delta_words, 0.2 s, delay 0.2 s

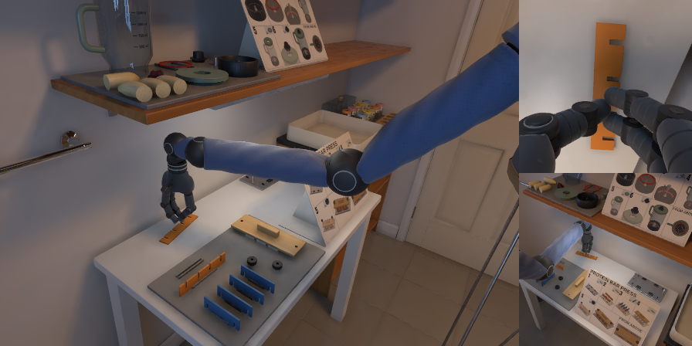R -230 680 962, -1 100 0, -92 -1 39, 0, tips 0 -6 176, 15 8 178, -15 8 178. Base. Camera 732, 3 46 89, 100 -6 0

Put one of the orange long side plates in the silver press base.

R right 0 open 104t500435508i500566506m500566506 B500500500
